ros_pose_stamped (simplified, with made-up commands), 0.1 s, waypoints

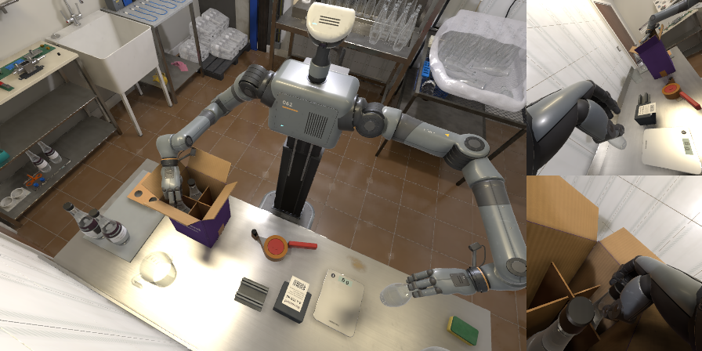R 491 -357 272, 28 17 -94, 83 45 33, 40, tips 17 18 123, 26 75 125, 6 75 124, -13 41 66. L 486 505 379, 17 -33 -93, -42 83 -37, 20, tips 17 -28 124, 25 -65 125, 6 -65 125, -14 -66 121. Base. Camera 841 112 1195, -53 -19 -83, -39 92 4
right_pose: {position: {x: 0.4906, y: -0.3573, z: 0.2716}, orientation: {x: 0.502, y: 0.849, z: 0.148, w: 0.078}}
right_gripper: {position: 0.0399}
right_thumb: {thumb_x: 0.0166, thumb_y: 0.0184, thumb_z: 0.1233}
right_index: {index_x: 0.0261, index_y: 0.0749, index_z: 0.1249}
right_middle: {middle_x: 0.0056, middle_y: 0.0747, middle_z: 0.1243}
right_ring: {ring_x: -0.0132, ring_y: 0.0407, ring_z: 0.0661}
left_pose: {position: {x: 0.4858, y: 0.5050, z: 0.3794}, orientation: {x: -0.229, y: 0.955, z: -0.184, w: 0.043}}
left_gripper: {position: 0.0204}
left_thumb: {thumb_x: 0.0166, thumb_y: -0.0283, thumb_z: 0.1239}
left_index: {index_x: 0.0252, index_y: -0.0652, index_z: 0.1249}
left_middle: {middle_x: 0.0056, middle_y: -0.0653, middle_z: 0.1246}
left_ring: {ring_x: -0.0143, ring_y: -0.0657, ring_z: 0.1206}
base: {forward: 0.0000, left: 0.0000, turn_left: 0.000}

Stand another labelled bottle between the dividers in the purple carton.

right_pose: {position: {x: 0.4919, y: -0.3574, z: 0.3006}, orientation: {x: 0.502, y: 0.848, z: 0.148, w: 0.078}}
right_gripper: {position: 0.0411}
right_thumb: {thumb_x: 0.0169, thumb_y: 0.0177, thumb_z: 0.1233}
right_index: {index_x: 0.0262, index_y: 0.0755, index_z: 0.1244}
right_middle: {middle_x: 0.0056, middle_y: 0.0770, middle_z: 0.1242}
right_ring: {ring_x: -0.0134, ring_y: 0.0408, ring_z: 0.0658}
left_pose: {position: {x: 0.4865, y: 0.5048, z: 0.3791}, orientation: {x: -0.224, y: 0.957, z: -0.181, w: 0.042}}
left_gripper: {position: 0.0203}
left_thumb: {thumb_x: 0.0166, thumb_y: -0.0284, thumb_z: 0.1239}
left_index: {index_x: 0.0252, index_y: -0.0657, index_z: 0.1256}
left_middle: {middle_x: 0.0056, middle_y: -0.0650, middle_z: 0.1246}
left_ring: {ring_x: -0.0142, ring_y: -0.0658, ring_z: 0.1206}
base: {forward: 0.0000, left: 0.0000, turn_left: 0.001}
